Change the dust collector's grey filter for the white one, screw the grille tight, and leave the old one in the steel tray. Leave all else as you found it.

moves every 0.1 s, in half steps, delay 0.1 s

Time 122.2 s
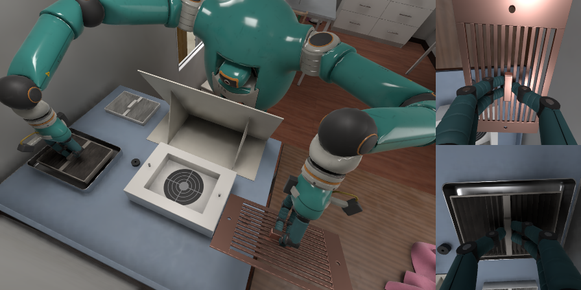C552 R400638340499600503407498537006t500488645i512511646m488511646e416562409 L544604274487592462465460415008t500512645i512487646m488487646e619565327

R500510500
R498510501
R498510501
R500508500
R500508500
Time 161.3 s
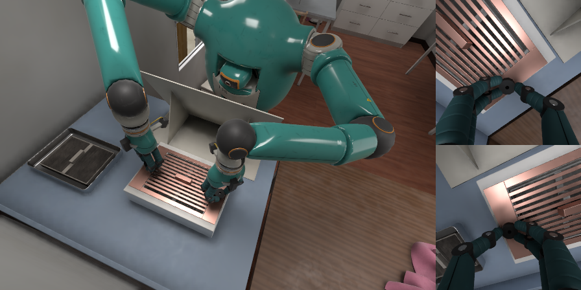C552 R461627328500600500576500435019t500482645i512518647m488516647e444534392 L515628306500600500592500539019t500518646i512482647m488483646e589576318

R498500501502452499500t500497500i500502500m500503500 L498496501500452500500t500503500i500497500m500498500
R498500501502424499500t500496500i500503499m500504499 L500498503500424500500t500503499i500496499m500496499
R500500500500402497500t500495500i500504499m500507499 L500500503502400499500t500504499i500495499m500495499e500496500
R502500499500392497500m500506499 L500502500502388499500i500497500m500495500
R502500499500390500500i500502500e486518501 L499500498500386500500
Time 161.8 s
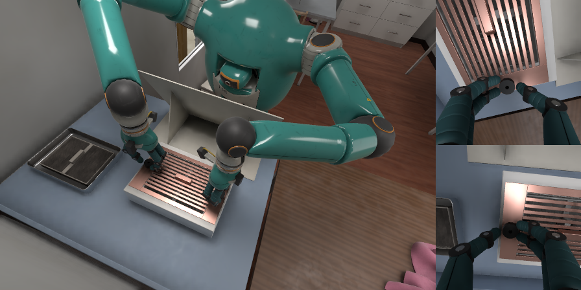C552 R461627328500600500600500495029t500477645i512523646m488522647e440539392 L515628307500600500548500588029t500523645i512477646m488478646e589575318

R500500497500388500500t500499500m500501500 L498500501500386500500m500499500
R502500499500388497500 L498500501502386499500
R502500499500390497500m500499500e488516501 L497502500502386499500
R502500499500390500500 L499500498500386500500
R502500499500388500500 L500500500500386500500m500500501
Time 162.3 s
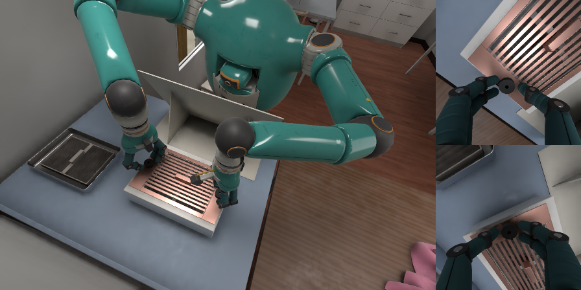C552 R461627327500600500555500584032t500476645i512524646m488525646e436544392 L515628307500600500446500584032t500525645i512476647m488476646e589576318

R502500499500390497500 L500500500502388499500
R502500499500390497500e493512500 L499500498502388499500
R501500502502390499500 L499500498500388500500
R503500500500388500500 L500500497500386500500
R501502502499390498500 L502502499502386499500
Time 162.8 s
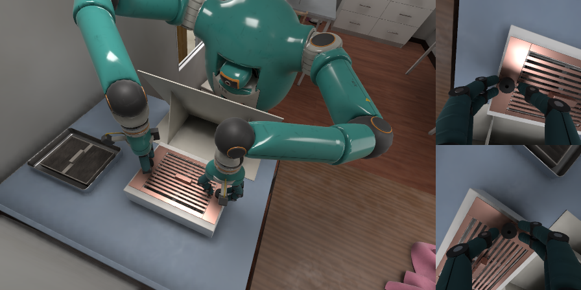C552 R462627327500600500464500593032t500476645i512524646m488524646e434547393 L514628306500600500400500504032t500525645i512476647m488476647e589576318

R501500502500390497500 L499500498502386499500
R501500502502390499500 L499500498502388499500
R500500500500390500500e496508501 L502500499500388500500
R501498502500388497500 L503500498500386500500
R500500503502390499500 L502498499502388499500
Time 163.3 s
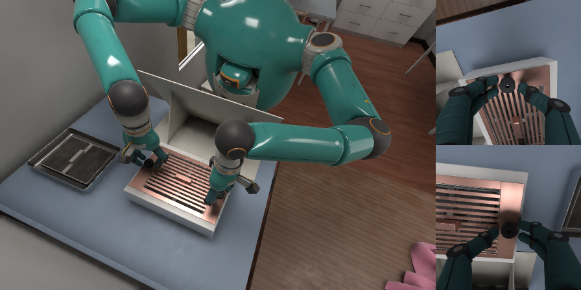C552 R462627328500600500400500505032t500476645i512524646m488524646e431552393 L515628306500600500458500409032t500525645i512476647m488476647e589577318

R498502501502390499500 L502500499502386499500
R498500501500390497500e496508501 L501500502502386499500
R498500501500390497500 L503500500502386499500
R500498500499390498500 L503500500500388500500e504496499
R500500500499392498500 L501500502500390500500
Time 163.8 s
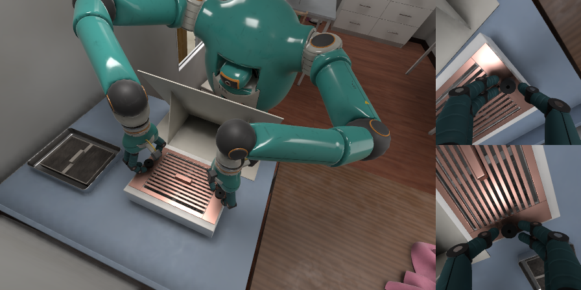C552 R462627328500600500445500417032t500476645i512524646m488524646e430555394 L515628306500600500560500420032t500525645i512476647m488476647e589578318

R498502501500406500500 L500500503502406499500
R498502501502428499500 L498502501502428499500
R500500500500460500500 L500502500500458500500
R502500499500486500500
hold
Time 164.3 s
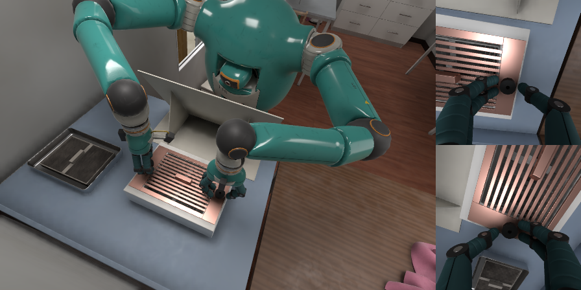C552 R461627328500600500507500400032t500476645i512524646m488524646e429558394 L515628306500600500596500473032t500525645i512476647m488476647e589578318

hold
hold
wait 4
R500500500500502500500t500504500i500496500m500496500 L500502500500502500500t500496501i500505500m500506500
R500500500500504500500 L500502500500504500500
R500500500500506500500i500496500m500496500 L500500500500506500500t500495500i500505500m500506500
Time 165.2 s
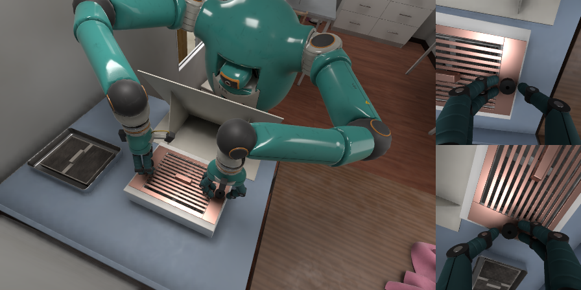C552 R461627328500600500506500400031t500476645i512524646m488524646e429558394 L515628306500600500596500472030t500524645i512477647m488477647e589578318

R500500500500508500500t500504500i500496500m500496500 L500500500500508500500t500494500i500505500m500506500
R500500500500514500500t500504500i500496500m500496500 L500500500500514500500t500494500i500505500m500506500
R500500500500522500500i500496500m500496500e503490500 L500500500500522500500t500499499i500501499m500502499
R500500500500540500500t500499500i500500501m500500501 L499500498500538500500t500493497i500505498m500505498
R500500500498560501500t500505498i500496498m500496498 L499500498500558500500t500488495i500509497m500509496
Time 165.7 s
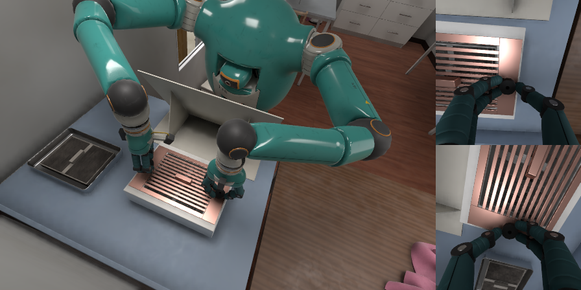C552 R461627328500600500494500400021t500481645i512519647m488519647e429557394 L515628306500600500592500461021t500520647i512482647m488483648e589578318

R500500500500582503500t500511496i500492497m500492497 L500500500500582500500t500484493i500513495m500512495
R502500499501598502500t500515494i500489496m500488495 L500500500498602501500t500485494
R502500499500604500500 L499500498498608501500t500485494i500512496
R502498499498608501500t500514495i500490497e504484502 L499498498498610501500
R502498499500608503500m500490497 L500498500500610500500
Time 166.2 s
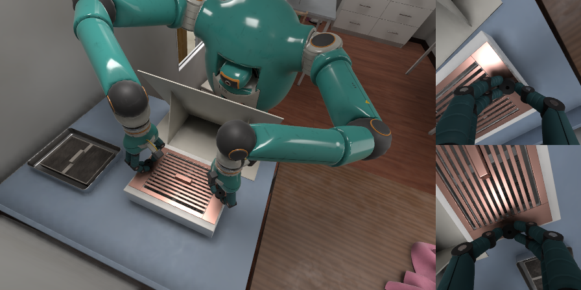C552 R462628328500600500425500433018t500482645i512517646m488517646e430555393 L515629306500600500537500407017t500518645i512483646m488484646e589578318

R500498497500608503500 L500500500498612501500
R499498498498608501500e506486498 L498500501498610501500
R499498498498608501500 L498498501498608501500
R499498498498608501500 L498498501498612501500
R497500500500606503500e509484499 L498500501498610501500
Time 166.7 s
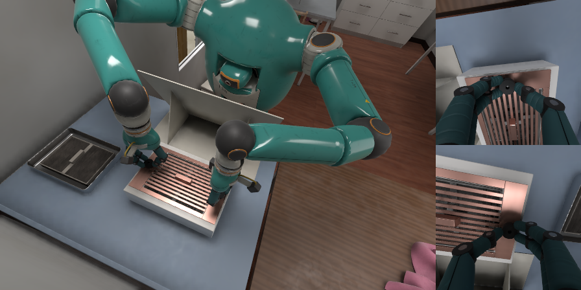C552 R462628328500600500404500529018t500483645i512517646m488517646e432551393 L515629306500600500439500421017t500518645i512483646m488484646e589577318

R497500500501608502500 L498500501498610501500
R497500500500608500500 L498498501498610501500
R497500500498606501500 L498498501498610501500
R497500500500606503500e512480499 L501500502498610501500
R497500502501608502500 L501500502498610501500
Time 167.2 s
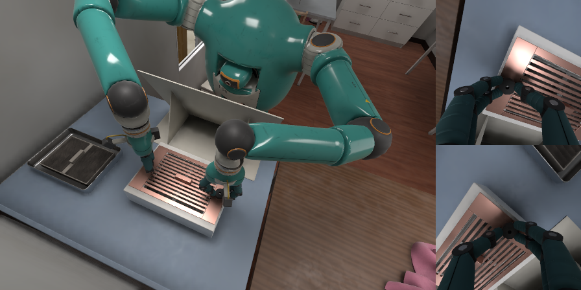C552 R462628327500600499483501599017t500483645i512517646m488517646e434547392 L515629306500600500403500523017t500518645i512483646m488484646e589577318

R497500502501608502500 L501500502500610500500
R497500502501606502500 L501498502500608500500
R497500502500608503500e514478499 L501500502498610501500
R498500504500608503500 L501500502498610501500e504492499
R498500504500606500500 L501498502500610500500
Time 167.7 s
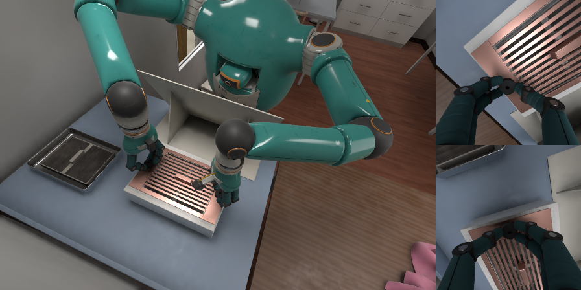C552 R461628327500600500575501566017t500483645i512517646m488517646e438542392 L515629307500600500471500596017t500518645i512483646m488484646e589576318

R498500504500606500500 L500500500500610500500
R498500504501608502500 L500500500498610501500
R501500504501608502500 L500498500498610501500
R501500504500604503500 L500498500500608500500
R501500504500590503500 L500500500500594500500
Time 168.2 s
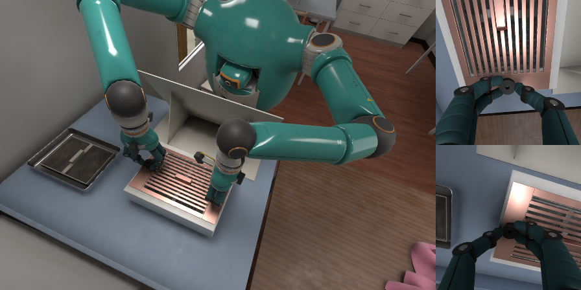C552 R461628328500600500598500481017t500483645i512517646m488517646e441538392 L515629306500600500559500580017t500518645i512483646m488484646e589576318

R500500503500572500500e519480499 L500500500500572500500
R500500503500542500500 L500498500500540500500
L500498500500514500500
hold
hold
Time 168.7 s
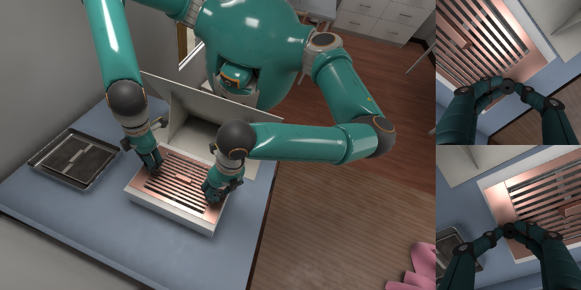C552 R461628328500600499575500434017t500483645i512517646m488517646e444534391 L515629306500600500593500537017t500518645i512483646m488484646e589576318

hold
R498500501500500500500
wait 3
R500498500500496500500t500506497i500494498m500494498 L501496502500496500500t500493497i500506498m500506498
R500498500500490500500t500500501i500499500m500499500 L501496502500490500500t500499500i500501500m500501500
R498498501500474500500t500499500i500501500m500502500 L500496503500474500500t500502500i500499500m500499500
R498498501500452500500t500498500i500503500m500503500 L500496503500452500500t500503500i500497500m500498500
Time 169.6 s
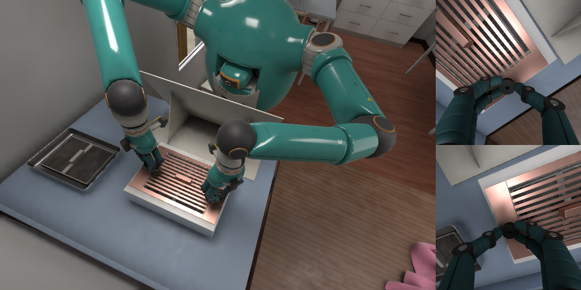C552 R461627328500600499581500441020t500481646i512519647m488519647e444535392 L515628306500600500588500547020t500519646i512482647m488483647e590576318

R500500500502424499500t500497499i500503499m500504499 L498498501502424499500t500504499i500497499m500497499
R500500500502402499500t500494500i500504500m500504500 L498500501502400499500t500505499i500495499m500495499
R500500497502392499500 L498502501502388499500t500504500i500496500m500494499
R502500499500390500500i500502500 L498500501500388500500
R502500499499388498500 L500500500500388500500m500498501
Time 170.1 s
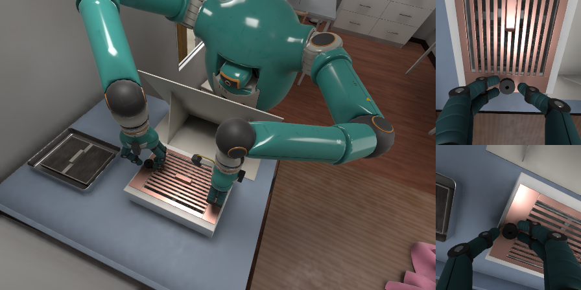C552 R461627328500600500597500525031t500476645i512524647m488524647e439540392 L515628307500600500518500598032t500525645i512477646m488476646e589576318

R502500499500388497500 L500500500502386499500
R500500497502390499500 L499502498502386499500
R500500497502390499500e493514500 L497502500502386499500m500501500e497494500
R502500499500390497500 L497500500500388500500
R503500500499390498500 L499498498500388500500
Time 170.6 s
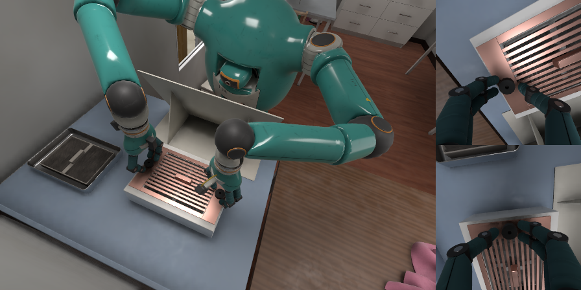C552 R461627327500600500535500593031t500476645i512524646m488524647e436544392 L515628307500600500429500570032t500525645i512476647m488476647e589576318

R503500500500390500500 L499498498502388499500
R503500500502390499500 L499500498502386499500
R503500500500390497500e492512503 L502500499500386500500
R501500502499390498500 L502500499500386500500
R503500500499388498500 L502500499502386499500
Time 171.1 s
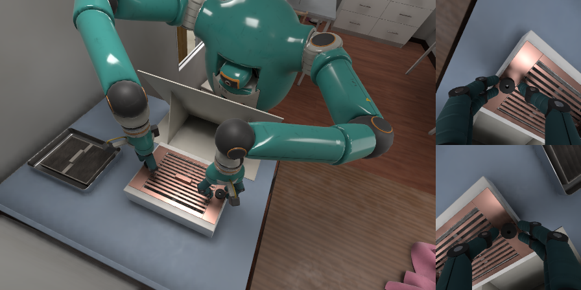C552 R462627328500600499430500571031t500476645i512524646m488524647e433549393 L515628306499600500408499462032t500525645i512476647m488476647e589576318

R501502502502388499500 L502502499502386499500
R498500501502390499500e496508501 L500500497502386499500
R498500501500390500500 L502500499502386499500
R501500502499390498500 L503500500502388499500
R500500503500390497500 L502498499500388500500
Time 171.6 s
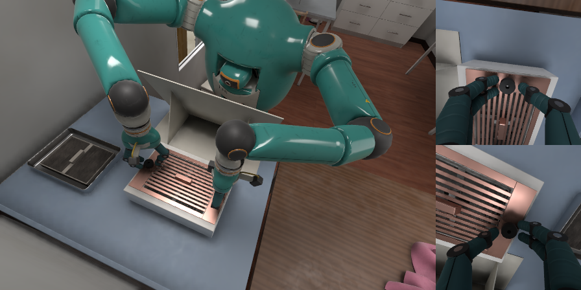C552 R462627328500600499403500474031t500476645i512524646m488524647e431553393 L515628306500600500490500401032t500525645i512476647m488476647e589577318

R498500501502390499500 L500500500500388500500
R498500501502388499500e499508498 L501500502502386499500
R500500500500388500500 L501500502502386499500
R498500501499392498500 L501500502502390499500
R498502501502408499500 L501502502502406499500
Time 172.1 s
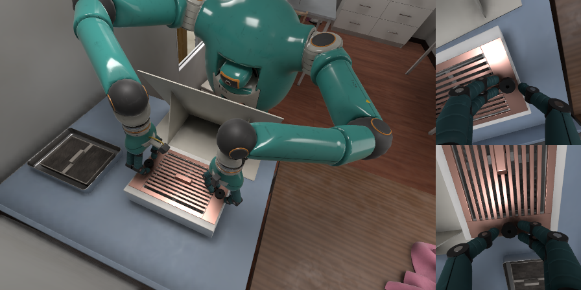C552 R462627328500600500473500404031t500476645i512524646m488524647e429557394 L515628306500600500582500442032t500525645i512476647m488476647e589578318

R499500498502428499500 L500502500500426500500
R502502499500458500500 L500502500500458500500
hold
L500498500500498500500
hold
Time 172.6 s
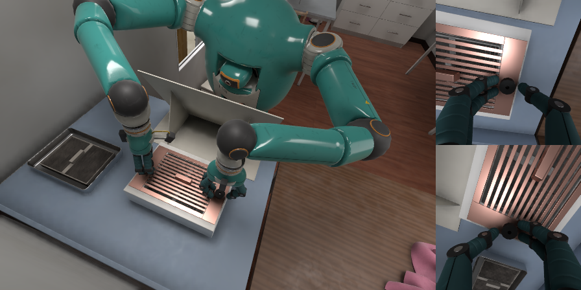C552 R461628328500600500507500400031t500476645i512524646m488524647e429558394 L515628306500600500597500474032t500525645i512476647m488476647e589578318

Rt500504500i500496500m500496500 L500500500t500497500i500504500m500505500
R500498500500502500500t500505500i500495500m500495500 L500500500500502500500t500496500i500505500m500506500
R500498500500504500500m500495500 L500500500500506500500t500496500i500505500
R500500500500506500500t500505500i500495500m500495500 L500500500500508500500t500496500i500505500m500506500
R500500500500508500500t500505500i500495500m500495500 L500500500500508500500t500496500i500505500m500506500
R500500500500514500500t500502500i500498500m500498500e503494498 L500500500500512500500t500496501i500501500m500506500
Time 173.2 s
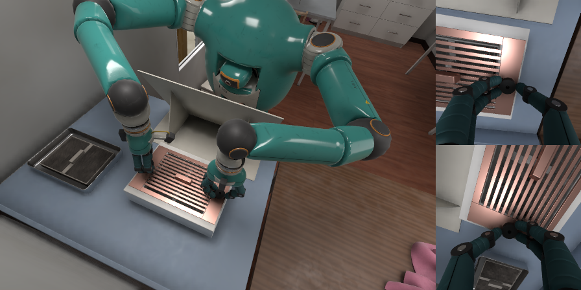C552 R461628328500600500504500400021t500481645i512519647m488519647e429558394 L515628306500600500595500470022t500520645i512481647m488482647e589578318

R500500500500522500500t500505498i500496498m500496498 L500500500500522500500t500498499i500503499m500503499
R500502500500540500500t500510496i500492497m500492497 L502502499500540500500t500493497i500507497m500506497
R500502500500560500500 L500502500500560500500t500490495i500509496m500508496
R502500499500582500500t500510496i500492497m500492497 L500500500500582500500i500508497
R502500499498598501500e506484498 L500500500498600501500t500490497i500509498m500509497
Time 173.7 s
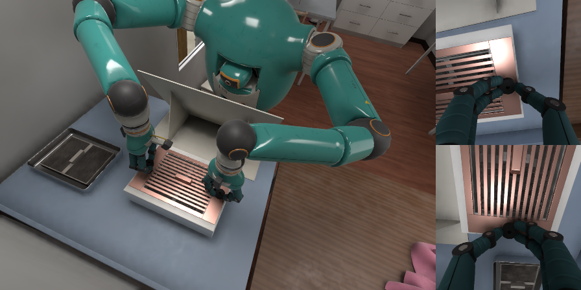C552 R462628328500600500457500410018t500482645i512517646m488517646e429557394 L515629306500600500571500430018t500518645i512483646m488484646e589578318

R502500499500606503500t500510496 L499500498498608501500
R500500500500608503500t500511496i500492498m500492498 L499498498498612501500t500488496i500509497m500510497
R500500500500608500500t500512495i500491497m500491497 L499500498498612501500t500487495i500511496m500511496
R500500500500608500500t500513495i500490497 L500500500498610501500t500486495m500512496
R499500498500608503500m500490497e507482500 L498500501497608500500
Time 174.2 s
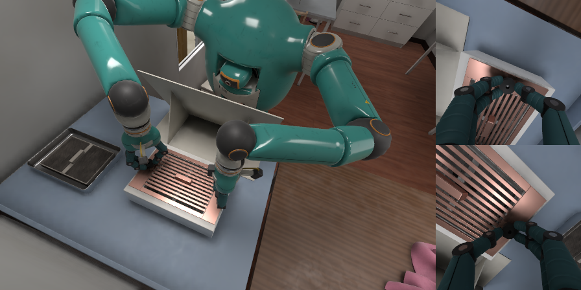C552 R462628328500600500401500488017t500483645i512517646m488517646e431554393 L515629306499600500476500403017t500518645i512484646m488485647e589578318

R499500498500608503500t500514494i500489496m500489496 L498500501497610500500t500486494e497490500
R499500498498606501500 L498500501500610500500
R499500498500608500500 L498500501500612500500
R497500500501608502500 L498500501498610501500
R497500500500608503500 L498500501498610501500
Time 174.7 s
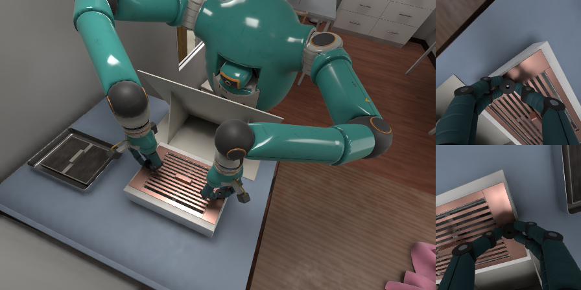C552 R462628327500600500437500578017t500483645i512517646m488517646e433550393 L515629306500600500404500471017t500518645i512484646m488485647e588577318

R498500501500608503500e509484499 L498500501498610501500
R498500501498608501500 L498500501500612500500
R498500501500606500500 L501500502500612500500
R497500502500606500500e513478498 L501500502500610503500
R497500502501608502500 L501500502500610503500
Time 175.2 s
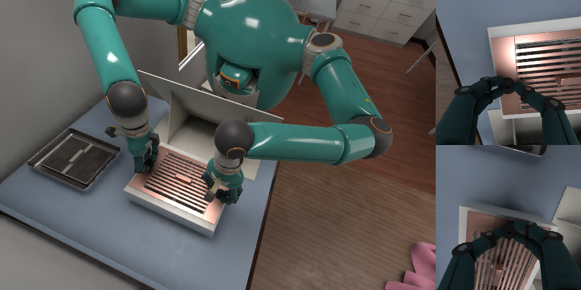C552 R461628327500600500533500594017t500483645i512517646m488517646e435545392 L515629307500600500427500569017t500518645i512484646m488485647e589576318

R497500502500608503500 L501500502498610501500
R497500502500608503500 L500500503500610500500
R498500504501608502500 L501500502500610500500
R498500504501608502500 L501500502500612500500
R500500503498606501500 L501500502500610500500e503492500
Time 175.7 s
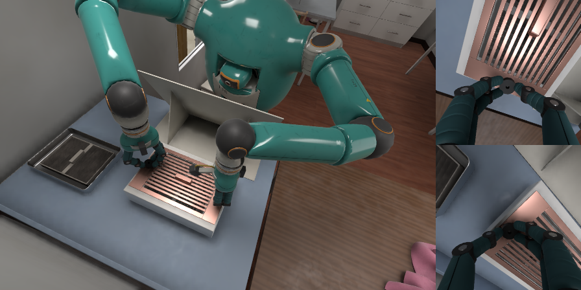C552 R461628328500600500598500522017t500483645i512517646m488517646e439540392 L515629307500600500522500597017t500518645i512484646m488485647e589576318

R500500503498606501500 L500500500500610500500
R500500503501604502500 L500500500501606502500
R500500503501592502500 L500500500501594502500
R500500503498572501500 L500500500498574501500
R500500503498542501500 L501500502498542501500
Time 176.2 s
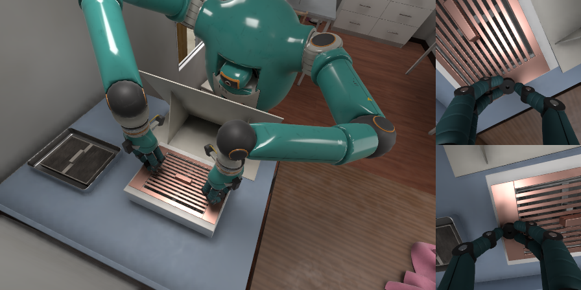C552 R461628328500600499579500439017t500483645i512517646m488517646e443536392 L515629306500600500590500543017t500518645i512484646m488485647e590576318

R498500501
hold
hold
R498500501502496499500t500507497i500494498m500495498 L500498503502496499500t500493498i500506499m500506498
R498498501502490499500t500499500i500499500m500499500 L500498503502490499500t500501500i500501500m500501500
R498498501500472500500t500498500i500501500m500501500 L500498503500472500500t500502500i500499500m500499500
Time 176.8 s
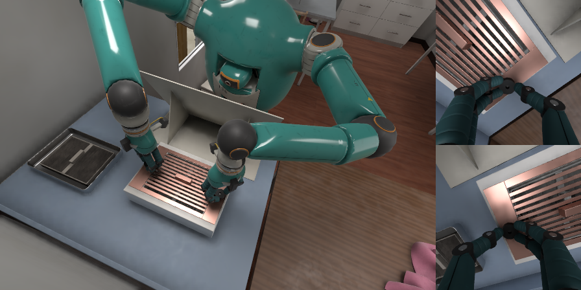C552 R461628328500600500575500434017t500483645i512517646m488517646e443536392 L515629306499600500593501538017t500518645i512483646m488484647e590576318

R498498501500450500500t500497500i500502500m500502500 L500498503499450498500t500503500i500497500m500498500
R500500500500424500500t500497500i500503500m500504500e490512500 L500500500502422499500t500503500i500496500m500497500
R500500500502402499500t500496500i500504499m500505499 L500500500502398499500t500505500i500494500m500494499
R502500499502390499500t500496501i500504500m500505500 L500500500502388499500m500494499
R500500497500388497500i500502500m500503500 L498498501500388500500t500502500
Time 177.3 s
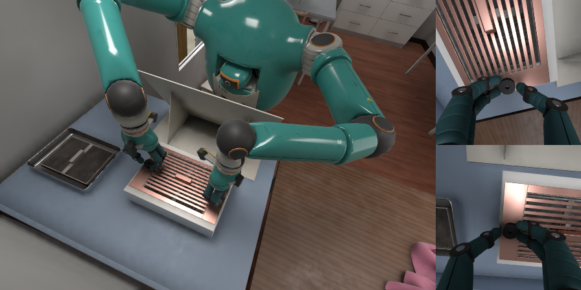C552 R461628328500600500599500485026t500479645i512521646m488522646e440538392 L515629307500600500557500582026t500523645i512479647m488479647e589576318

R500500497500388497500t500498500m500501500e488516501 L497500500500386500500m500498500
R502500499499390498500t500498500 L497500500502386499500
R503500498500388500500 L498500501502386499500m500501500
R502500499502388499500 L498500501502386499500
R502500499500390497500 L499502498502386499500e500496500
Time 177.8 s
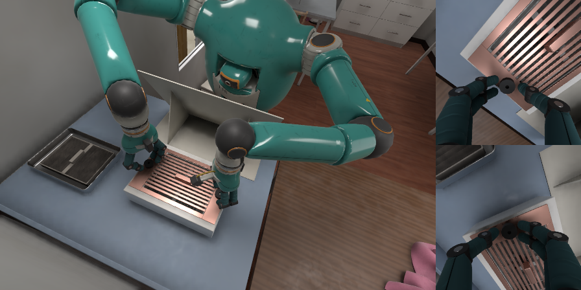C552 R461628328500600500562500579032t500475645i512524646m488524646e436544392 L515628307500600500455500589032t500525645i512476647m488475647e589576318

R502500499499390498500 L499500498500388500500
R503500500499390498500 L499500498500388500500
R503500500502388499500e494514499 L499500498502386499500
R501500502502388499500 L500500497502386499500
R503500500499390498500 L500500497502386499500
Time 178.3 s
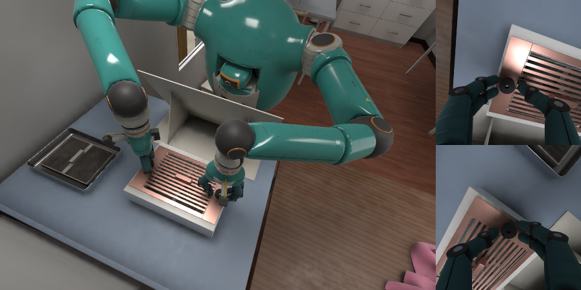C552 R461628328500600500463500593032t500475645i512524646m488524646e433549393 L514628306500600500400500503032t500525645i512476647m488476647e589576318

R501504502500388497500e493512500 L502502499502386499500
R501500502502388499500 L502500499500386500500
R501498502500390500500 L502500499500388500500
R501498502499388498500 L502498499502386499500
R498502501500388497500 L500500500502386499500
